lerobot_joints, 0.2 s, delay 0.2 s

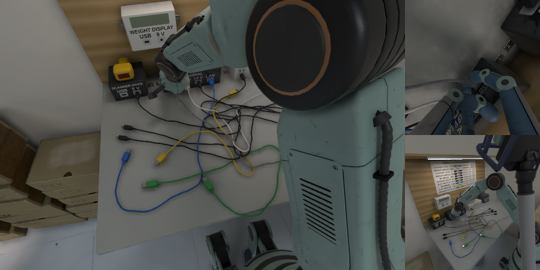R joints -18 20 97 -34 23 45, 599 150 885, 55 0 -84, 84 -1 55, 23, tips 0 29 102, 15 -5 143, -13 -5 142. Torso joints 133. Base. Head -15 56. Camera 54 192 1371, 54 -14 -83, -26 -97 0
{"j1.pos": -17.9, "j2.pos": 19.9, "j3.pos": 97.2, "j4.pos": -33.6, "j5.pos": 23.0, "j6.pos": 44.9, "grip.pos": 16, "thumb_x.pos": 0.0, "thumb_y.pos": 28.5, "thumb_z.pos": 102.2, "index_x.pos": 14.8, "index_y.pos": -4.8, "index_z.pos": 143.2, "middle_x.pos": -13.2, "middle_y.pos": -4.8, "middle_z.pos": 142.4, "t1.pos": 133.2, "forward.pos": 0.0, "left.pos": 0.0, "turn_left.pos": 0.0, "pan.pos": -14.9, "tilt.pos": 55.9}

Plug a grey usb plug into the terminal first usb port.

{"j1.pos": -17.7, "j2.pos": 20.7, "j3.pos": 95.9, "j4.pos": -32.8, "j5.pos": 23.3, "j6.pos": 43.9, "grip.pos": 5, "thumb_x.pos": 0.0, "thumb_y.pos": 28.2, "thumb_z.pos": 101.9, "index_x.pos": -4.3, "index_y.pos": -0.3, "index_z.pos": 136.3, "middle_x.pos": 5.3, "middle_y.pos": -0.7, "middle_z.pos": 135.5, "t1.pos": 133.1, "forward.pos": 0.1, "left.pos": 0.0, "turn_left.pos": 0.0, "pan.pos": -14.9, "tilt.pos": 55.9}
